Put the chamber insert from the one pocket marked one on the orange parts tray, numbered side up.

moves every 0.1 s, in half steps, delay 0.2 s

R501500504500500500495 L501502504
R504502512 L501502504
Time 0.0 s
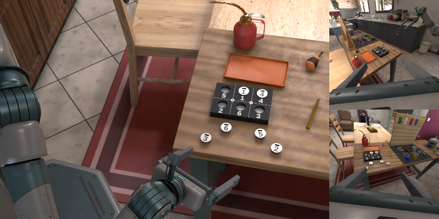C552 R507786434553555565577500437128e412804367 L463782591555543428423492436128e358804649

R507506529500500500490
R512510549
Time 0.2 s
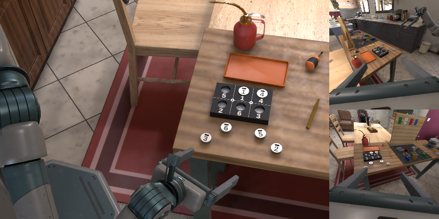C552 R506786433553555565577500437123e412804367 L463781591555543428423492436128e358804648

R516514564498502500485
R521518582 L503502504
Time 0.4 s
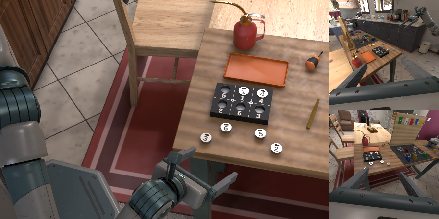C552 R507787436553555565578501437113e413804367 L463782591555543428423492436128e358803648

R525522597498502500484 L503502504
R529526609500502500500 L500502502
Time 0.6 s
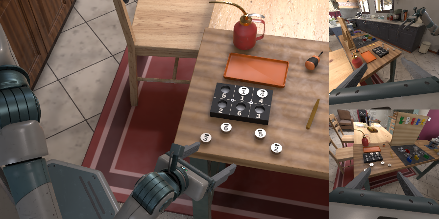C552 R509788442553555564577500436098e415804367 L463781592555543428423492436128e358803649

R530530615500502500484
R531532619500504500500
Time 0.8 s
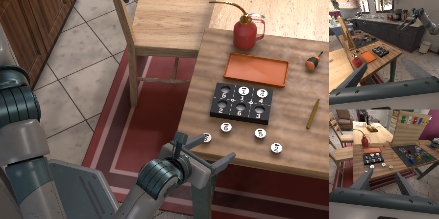C552 R511790451553556564577500436082e420802368 L463781592555543428423492436128e358803649

R531532619500504500484
R531532621
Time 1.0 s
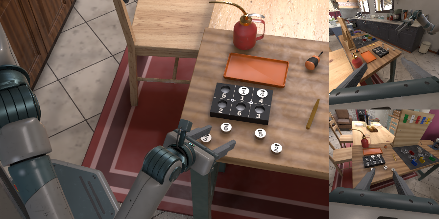C552 R514793461554556563576500435066e426800369 L463781591555543428423492436128e358803649

R531534621500502500500
R533536620e572548588
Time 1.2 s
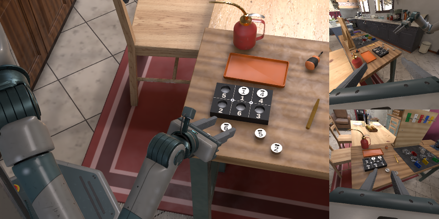C552 R516796472555556562575500434050e433799372 L463781591555543428423492436128e358803649

R535538620500502500500
R535540620500502500500
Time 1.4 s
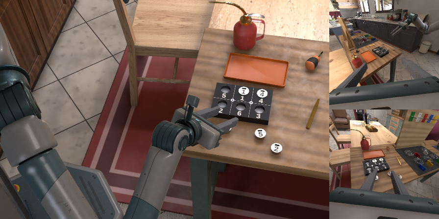C552 R519799482555556562575500434050e441800378 L463781591555543428423492436128e358803649

R535544620500502502500
R534548616498502502500
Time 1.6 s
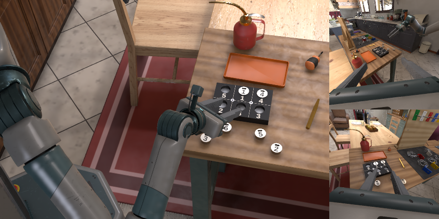C552 R522802492555556561574500433050e448806387 L463781591555543428423492436128e358803649

R536552612498504500500
R534554602
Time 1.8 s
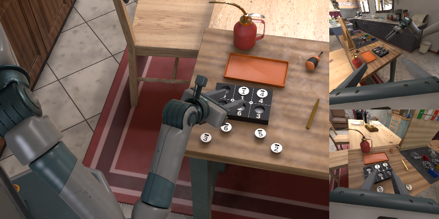C552 R525806503555557561574500433050e453811398 L463781591555543428423492436128e358803649

R532554590
R529550572
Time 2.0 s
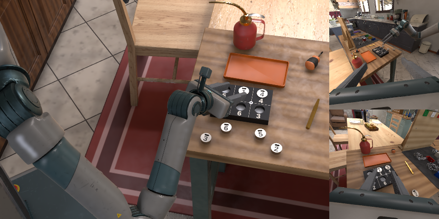C552 R529811512556557560573500432050e456816408 L463781591555543428423492436128e358803649

R525548555
R518540538
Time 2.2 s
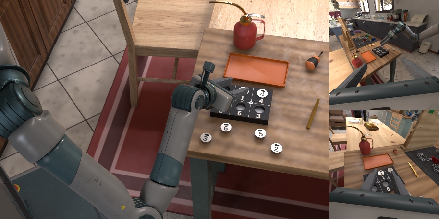C552 R531815520556557560573500432050e458819417 L463781592555543428423492436128e358803649

R512530524
R508520515
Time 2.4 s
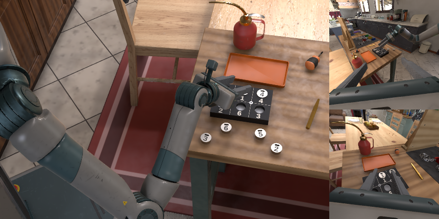C552 R533819524556557560573500432050e458822422 L463781591555543428423492436128e358803649

hold
hold
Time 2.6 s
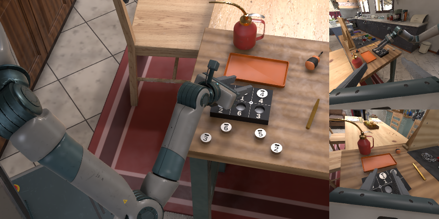C552 R534822526556557560573500432050e457823424 L463781591555543428423492436128e358803649

hold
hold
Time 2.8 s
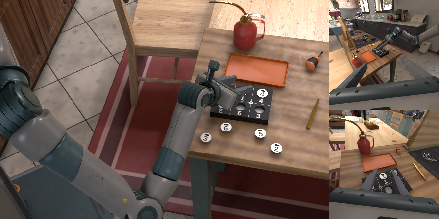C552 R535822527556557560573500432050e457823424 L463781591555543428423492436128e358803649

hold
hold
R503502504
hold
hold
R501502504
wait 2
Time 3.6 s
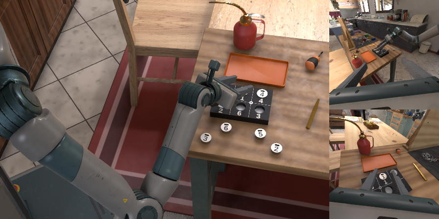C552 R535822527556557560573500432050e457823425 L463781591555543428423492436128e358803649

R505510507
R510520513
R515532516
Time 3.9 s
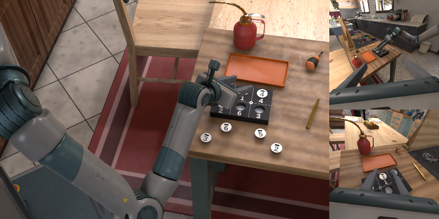C552 R535822527556557560573500432050e457823425 L463781591555543428423492436128e358803649

R515538518
R510538515
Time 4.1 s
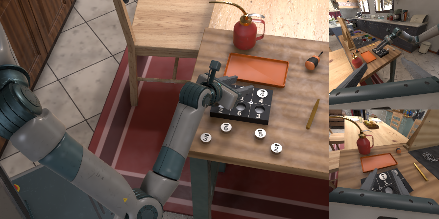C552 R536824528556557560573500432050e457824425 L463781591555543428423492436128e358803649

R505534509
R503526506
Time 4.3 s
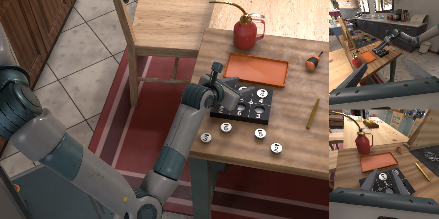C552 R537828529556557560573500432050e457825427 L463781591555543428423492436128e358803649

R500518502
R500512502
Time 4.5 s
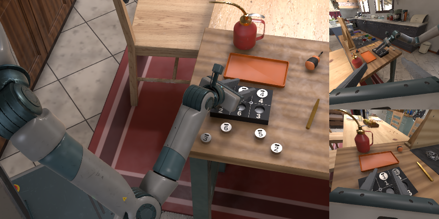C552 R538831530556557560573500432050e456826427 L463781591555543428423492436128e358803649

hold
hold
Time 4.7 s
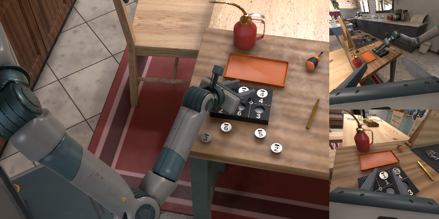C552 R538832530556557560573500432050e455826427 L463781591555543428423492436128e358803649

R502504502500500502460
R502504502500500502460
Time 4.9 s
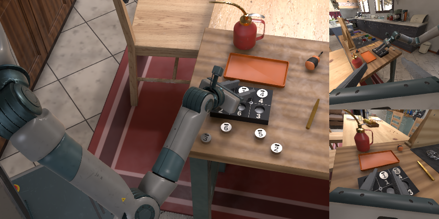C552 R538832530556557560573500432050e455826427 L463781591555543428423492436128e358803649

R501504504498500500460
R501506504498500500490
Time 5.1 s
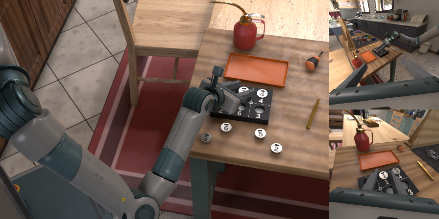C552 R538832530556557560573500431032e455826427 L463781591555543428423492436128e358803649

R501506504498500500490
R501504504500500502490
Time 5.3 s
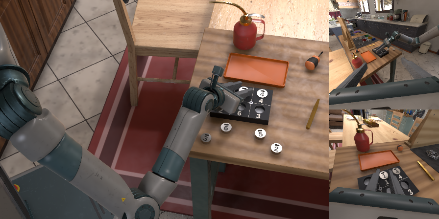C552 R538832530557557560573500431032e455826427 L463781591555543428423492436128e358803649

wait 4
R500500502
R500494502
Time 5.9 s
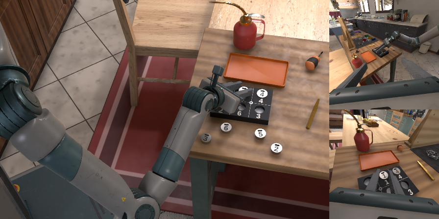C552 R538832530556557560573500431032e455826427 L463781591555543428423492436128e358803649

R500484502
R501474504
R501470504
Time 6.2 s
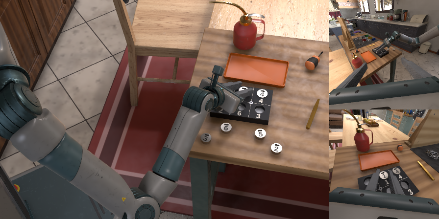C552 R538832530556557560573500431032e455826427 L463781591555543428423492436128e358803649

R503468506
R504470510
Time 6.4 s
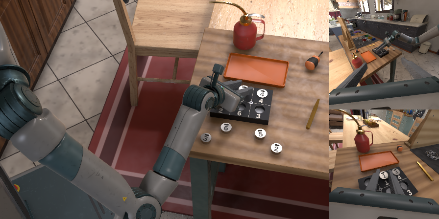C552 R538829530556557560573500431032e456826428 L463781591555543428423492436128e358803649

R504476512
R504486512
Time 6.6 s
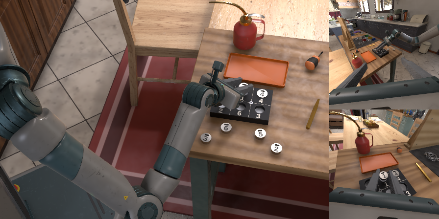C552 R538826530556557560573500431032e457825428 L463781591555543428423492436128e358803649

hold
R501500504
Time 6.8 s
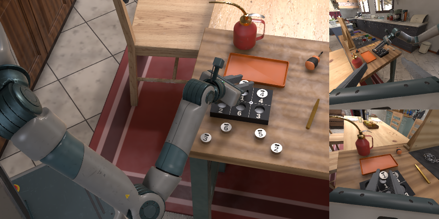C552 R538824531556557560573500431032e459824429 L463781591555543428423492436128e358803649

hold
hold
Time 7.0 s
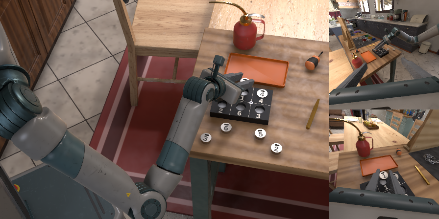C552 R538823531556557560573500431032e459823430 L463781591555543428423492436128e358803649

R504500514
R511498529
R518496550
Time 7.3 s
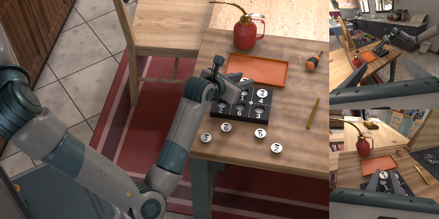C552 R538823531556557560573500431032e459823430 L463781591555543428423492436128e358803649

R525496567
R526502579
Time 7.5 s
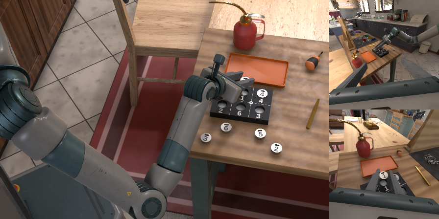C552 R539823533556557560573500431032e460823432 L463781591555543428423492436128e358803649

R527508583
R526520575
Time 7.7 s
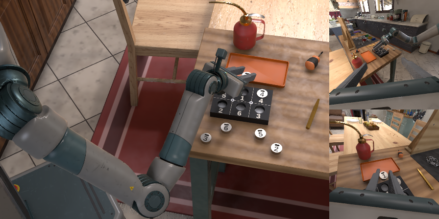C552 R541822539556557560573500431032e462823437 L463781591555543428423492436128e358803649

R522530563
R517538546
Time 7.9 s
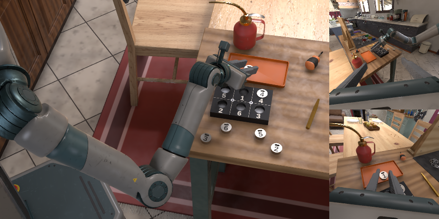C552 R543823546556557560573500431032e464822444 L463781591555543428423492436128e358803649

R509544531
R505542517
